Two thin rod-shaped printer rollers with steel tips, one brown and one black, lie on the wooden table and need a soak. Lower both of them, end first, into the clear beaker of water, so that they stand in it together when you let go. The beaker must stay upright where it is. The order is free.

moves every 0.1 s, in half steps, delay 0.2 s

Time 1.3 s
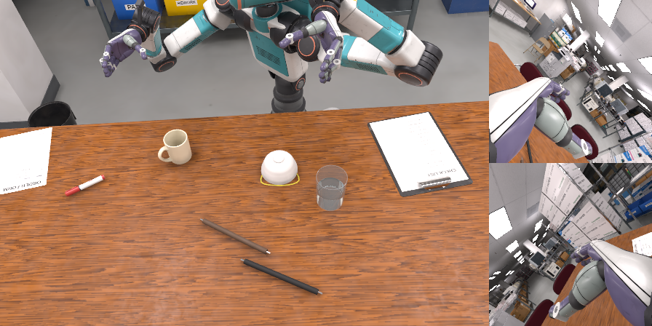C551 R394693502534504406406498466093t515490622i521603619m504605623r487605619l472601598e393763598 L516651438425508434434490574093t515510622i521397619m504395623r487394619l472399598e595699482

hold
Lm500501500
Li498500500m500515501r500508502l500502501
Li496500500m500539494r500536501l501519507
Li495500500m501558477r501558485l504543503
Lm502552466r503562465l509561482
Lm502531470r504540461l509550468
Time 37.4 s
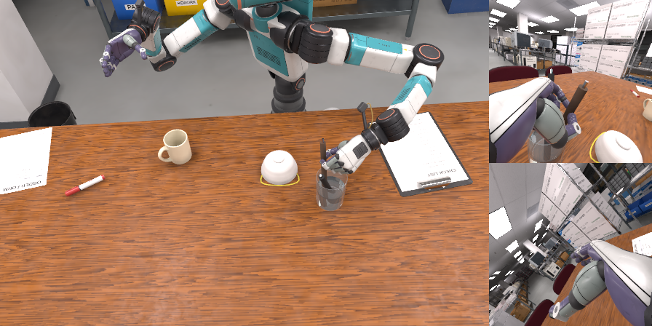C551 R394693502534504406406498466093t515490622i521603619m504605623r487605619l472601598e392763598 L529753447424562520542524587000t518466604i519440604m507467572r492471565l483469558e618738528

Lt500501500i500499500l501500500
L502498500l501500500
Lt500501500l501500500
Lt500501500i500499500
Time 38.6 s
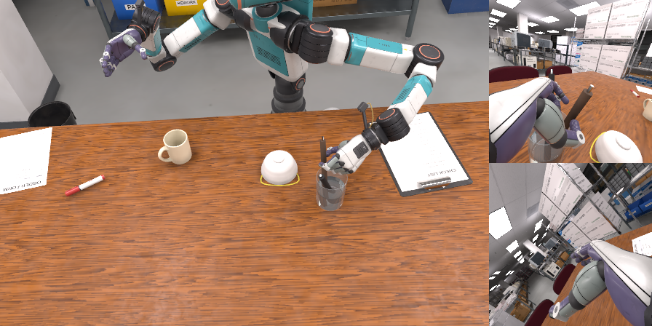C551 R394693502534504406406498466093t515490622i521603619m504605623r487605619l472601598e392763598 L529752447424562520542524587018t517479605i517426605m507465581r492470574l482469564e618738528

Lr500499501l500499502
R502498502
R500500500
R500500498
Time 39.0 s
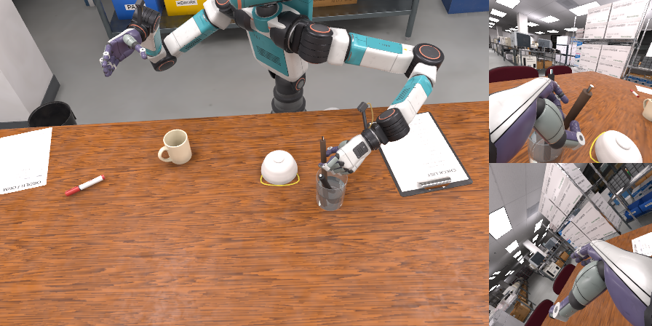C551 R394693503534504406406498466093t515490622i521603619m504605623r487605619l472601598e393763598 L529752447424562520542524587020t517480605i517425605m506464586r491469578l482468570e618738528

hold
hold
hold
hold
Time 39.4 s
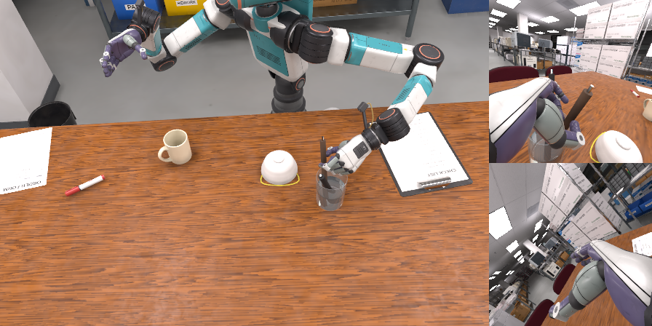C551 R394694502534504406406498466093t515490622i521603619m504605623r487605619l472601598e393763598 L529752447424562520542524587020t517480605i517425605m506464587r491468579l482468570e618738528

hold
L506494501
L514486500
L527476498
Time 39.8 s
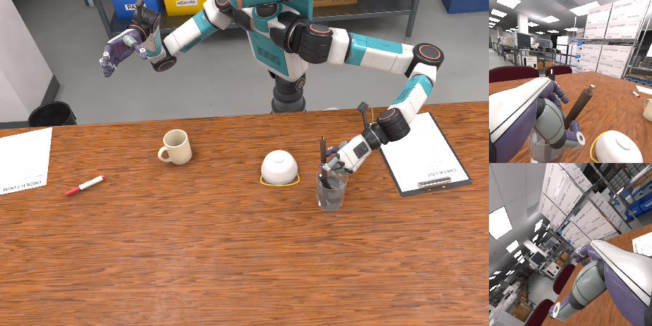C551 R394693502534504406406498466093t515490622i521603619m504605623r487605619l472601598e393763598 L530752447424562520542524587020t517480605i517425605m506464587r491468579l482468570e618738528

R500500500 L538466502
L548456516
L556448531
L551446547500500500500
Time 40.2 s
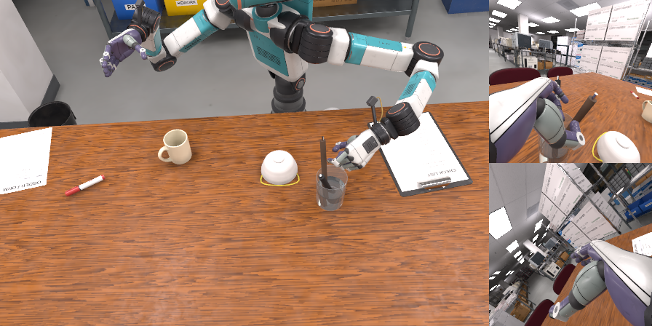C551 R394694502534504406406498466093t515490622i521603619m504605623r487605619l472601598e393763598 L538745448424562520542524587020t517480605i517425605m506464587r491468579l482468570e618738532

L543452558
L531462556e496518550
L523472548e482568521
L513482533e471600489
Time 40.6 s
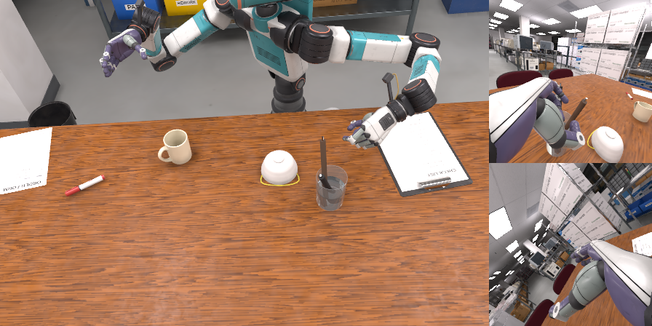C551 R394694502534504406406498466093t515490622i521603619m504605623r487605619l472601598e393763598 L548735460424562519542524588020t517480605i517425605m506464587r491468579l482468570e619739544

L507490519e470588473
Le480552476
L502498502
hold
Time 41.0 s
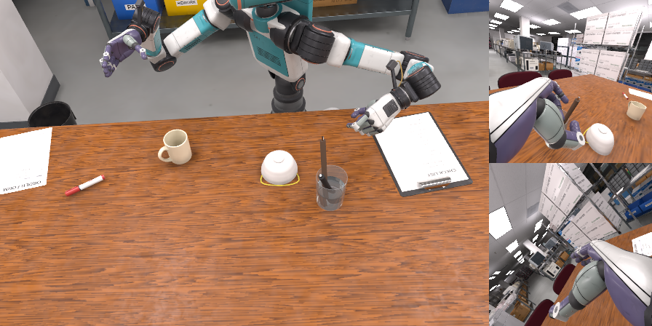C551 R394694502534504406406498466093t515490622i521603619m504605623r487605619l472601598e392763598 L550732465424562519542524588020t517480605i517425605m506464587r491468579l482468570e614754542

hold
hold
hold
hold
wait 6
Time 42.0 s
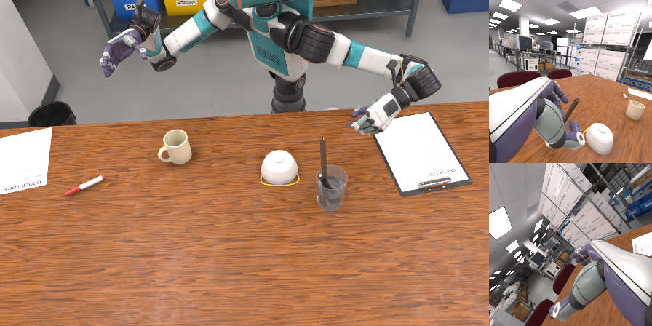C551 R394694502534504406406498466093t515490622i521603619m504605623r487605619l472601598e392763598 L550732465424562520542524587020t517480605i517425605m506464587r491468579l482468570e613756541

hold
hold
hold
R500500500 L500500500
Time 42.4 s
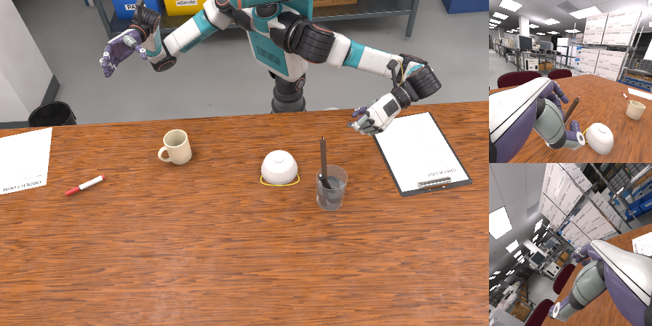C551 R394694502534504406406498466093t515490622i521603619m504605623r487605619l472601598e392763598 L550732465424562519542524587020t517480605i517425605m506464587r491468579l482468570e613756541

R498498502 L498500500
R500498502
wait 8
L502498502
done
